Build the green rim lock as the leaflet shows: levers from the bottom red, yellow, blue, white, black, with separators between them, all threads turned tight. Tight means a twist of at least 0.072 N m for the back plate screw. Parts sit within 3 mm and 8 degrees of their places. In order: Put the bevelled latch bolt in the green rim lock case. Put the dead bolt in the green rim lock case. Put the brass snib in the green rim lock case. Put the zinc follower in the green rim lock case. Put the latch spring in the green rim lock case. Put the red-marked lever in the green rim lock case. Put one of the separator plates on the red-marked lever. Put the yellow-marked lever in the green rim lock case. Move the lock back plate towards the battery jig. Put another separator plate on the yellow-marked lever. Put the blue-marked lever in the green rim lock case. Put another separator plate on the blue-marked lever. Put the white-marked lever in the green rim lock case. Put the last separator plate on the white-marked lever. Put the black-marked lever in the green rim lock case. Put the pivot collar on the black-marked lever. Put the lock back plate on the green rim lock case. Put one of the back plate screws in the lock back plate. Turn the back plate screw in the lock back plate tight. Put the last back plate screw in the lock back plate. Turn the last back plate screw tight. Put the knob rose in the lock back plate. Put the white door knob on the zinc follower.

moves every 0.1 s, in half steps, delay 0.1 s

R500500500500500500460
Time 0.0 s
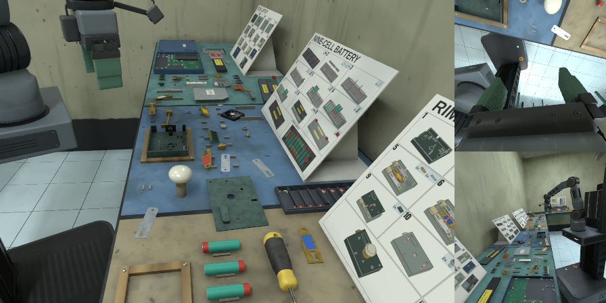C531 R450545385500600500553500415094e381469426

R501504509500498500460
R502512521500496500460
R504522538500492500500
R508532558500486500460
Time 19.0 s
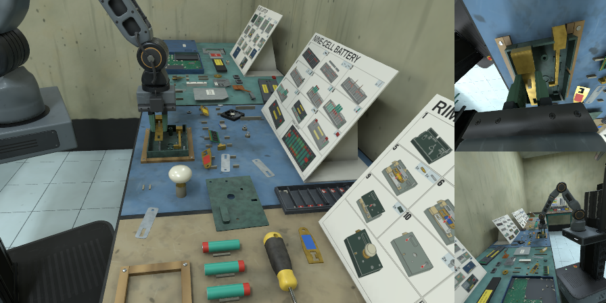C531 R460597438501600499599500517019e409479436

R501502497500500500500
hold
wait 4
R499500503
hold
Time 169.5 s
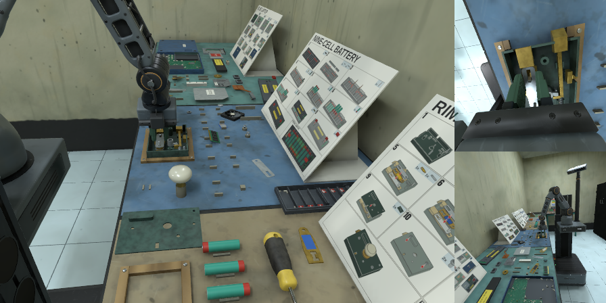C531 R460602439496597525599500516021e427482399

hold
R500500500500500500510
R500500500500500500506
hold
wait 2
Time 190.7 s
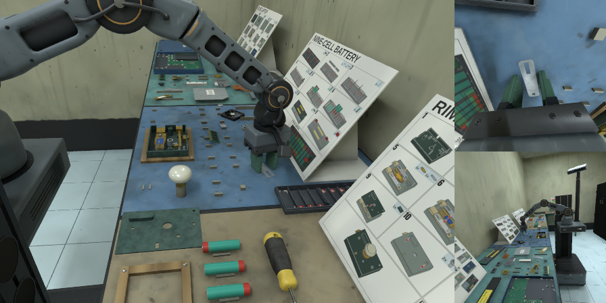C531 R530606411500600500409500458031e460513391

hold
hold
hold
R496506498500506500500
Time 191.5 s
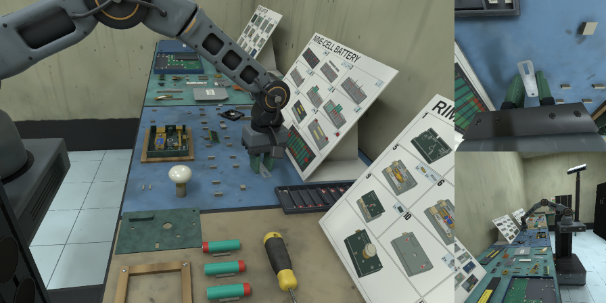C531 R528606410501600500405501470025e459512391

R478504496501528502500
R482504498498522501500
R490504500
hold
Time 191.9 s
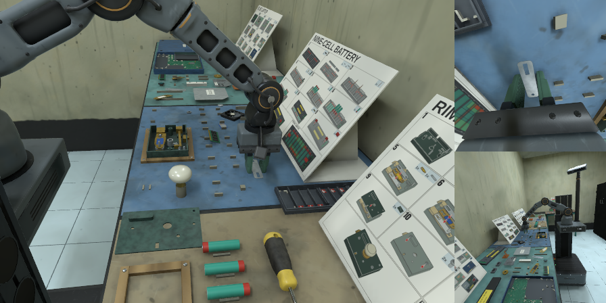C531 R525606409500600500401500487025e458509390

hold
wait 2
R497494499
R497486499500500500475
R500486500495500503500
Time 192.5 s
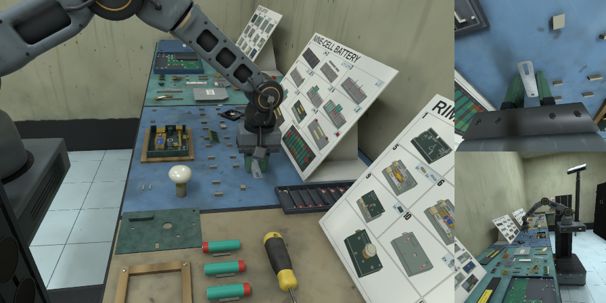C531 R524606409500600500401500487025e457508390

R499494498487500506500
R498500497486500507500
R498500497486502507500
R497500495486502507500
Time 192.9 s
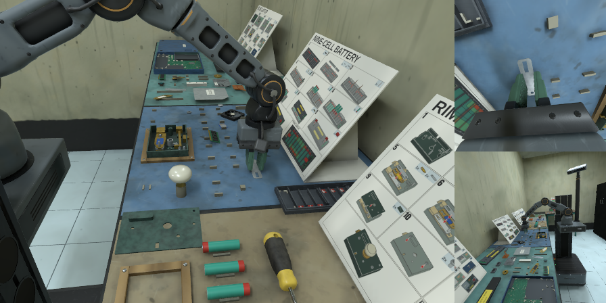C531 R524604409496600493401495488011e457509392

R498500497485500506500
R498500497485500506500
R498500497486500507500
R499504498
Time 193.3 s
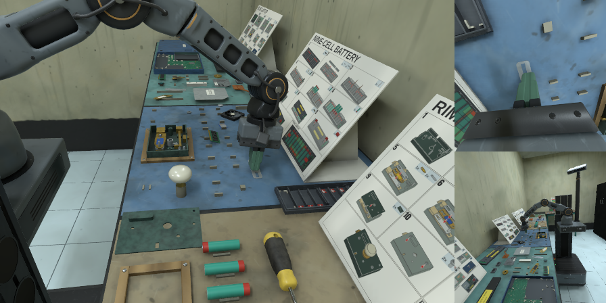C531 R523604408491598481401489490000e459513394

R500508500
R500506500
hold
hold
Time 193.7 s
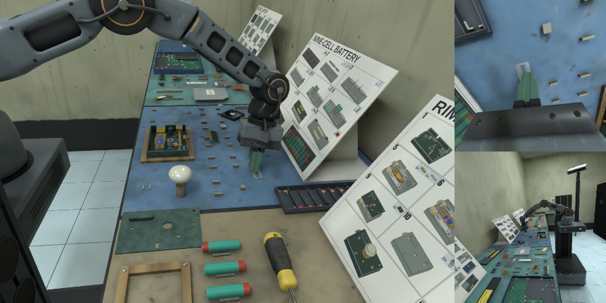C531 R523605408489597478401487490000e459515395

R499504488
R499506474
R498506458
R498506448
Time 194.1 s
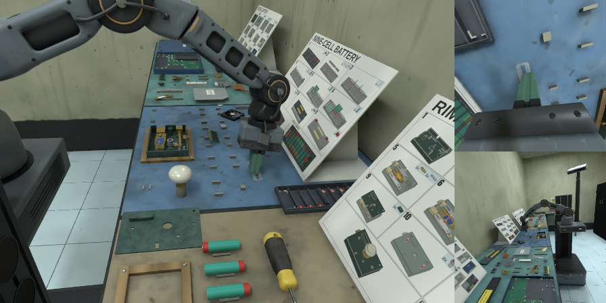C531 R523605404489597479401487490000e459514394

R498506441
R501506441
R502506443
R505506443
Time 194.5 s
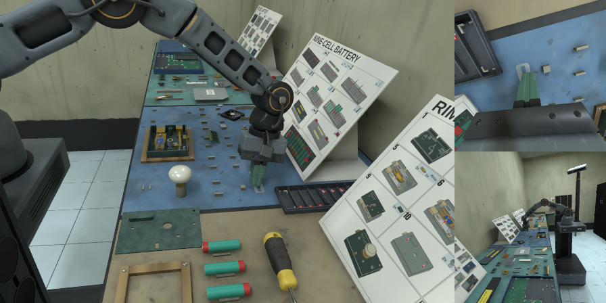C531 R523605392489597479401487490000e459511388

R505506443
R507506442
R505506443
R504506446
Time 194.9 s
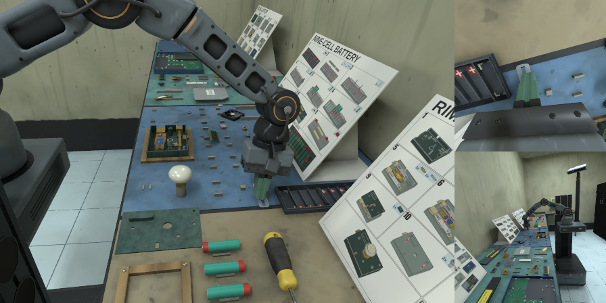C531 R525605380489597479401487490000e460510382

R502506457
R503506472
R503506486
R501506494
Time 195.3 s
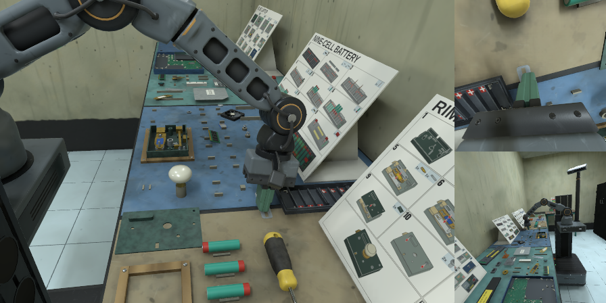C531 R526605372489597479401487490000e461510377

hold
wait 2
R500494500
R500484500498500501528
R503486498498498497500
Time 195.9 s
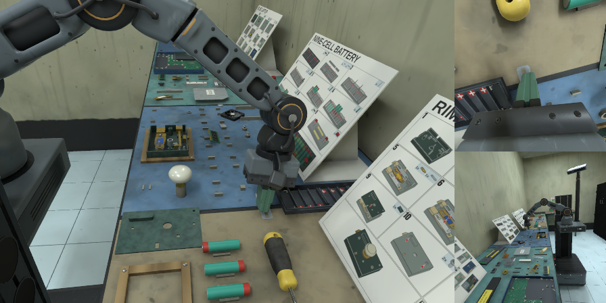C531 R526604372489597478401487490000e461510377

R505494497497496492500
R505500497499496491500
R505502497498496489500
R505502497498496489500
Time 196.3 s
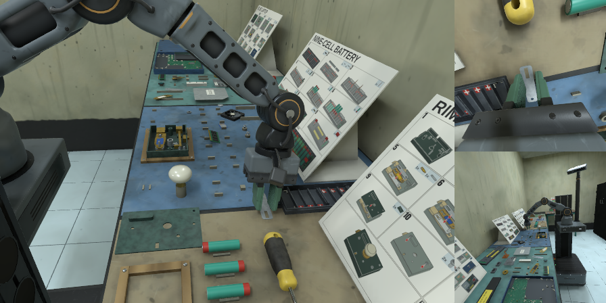C531 R527603371495597477401492488025e459508377

R505502497499496491500
R507502496497496492500
R507504496497496492500
R502510499498498494500
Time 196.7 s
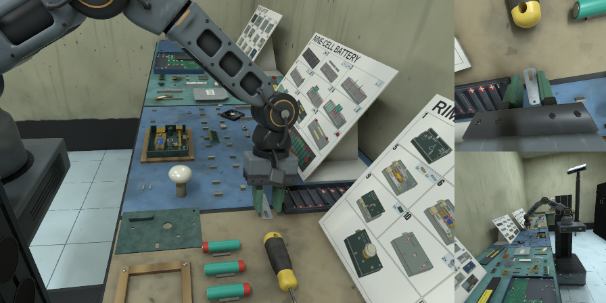C531 R528604370502597475401498485028e458506377

R500516500
R500512500
hold
hold
R500506500500500500495
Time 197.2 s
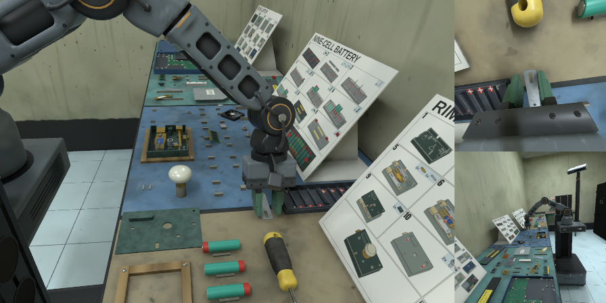C531 R528605370504597475401500484028e459506377

hold
hold
R502506499500500500495
hold
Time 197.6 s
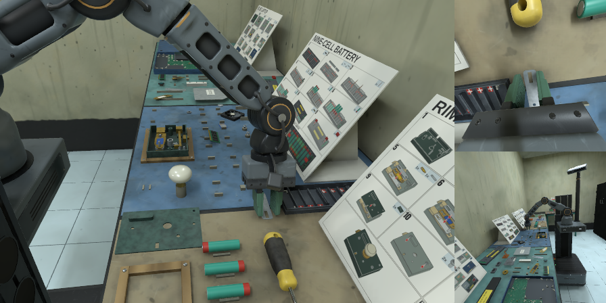C531 R528605370504597475401500484022e459506377

R500506500500500500495
hold
R500506500500500500495
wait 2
R500490500500502500490
R500474500500500500500
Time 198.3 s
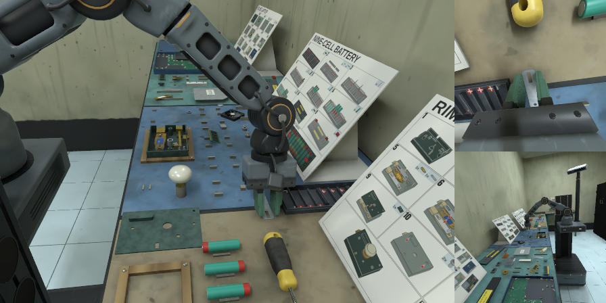C531 R528605370504597475401500484021e459506377

R500460500500496500500
R493456504499490503500
R474462525503474508500
R455470545506456513500
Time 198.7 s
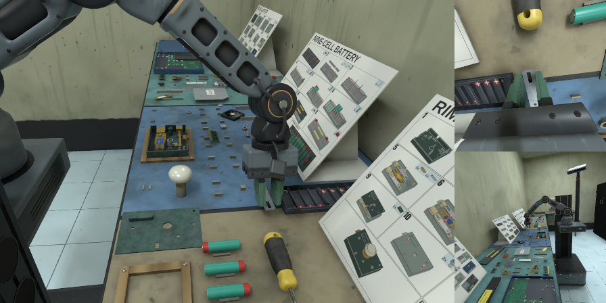C531 R527598370504597475402499480021e456502377

R447482550507444514500
R449494549507440514500
R452500547509440513500
R455500545509440513500
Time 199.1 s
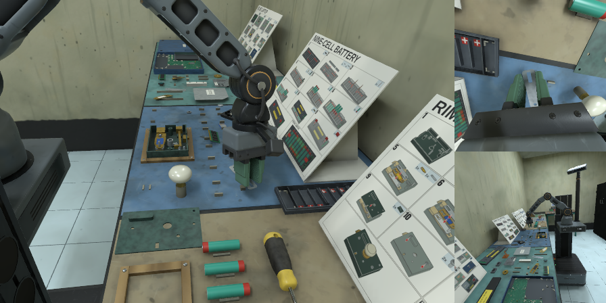C531 R517594380504598481418493444021e449493380

R459500543508440512500
R459500540510440510500
R461500539510440508500
R463500538510440508500
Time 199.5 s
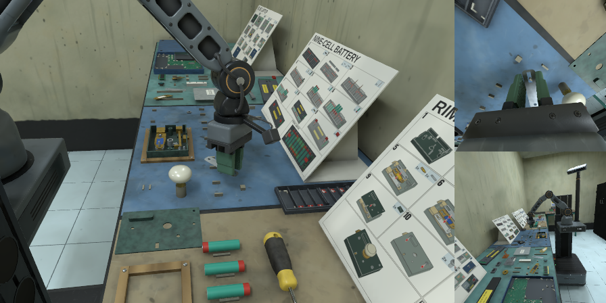C531 R507594390502599489453491412021e444489383

R463500538509438506500
R464500536508438504500
R463498538509438503500
R463500538511440502500
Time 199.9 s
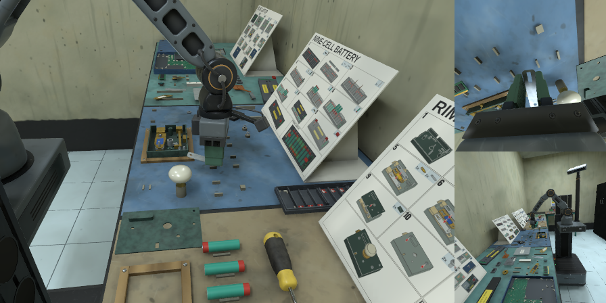C531 R499594398501600497499497400021e439486385

R463500535511440502500
R463500535510438500500
R463498538510438500500
R463500538511438498500
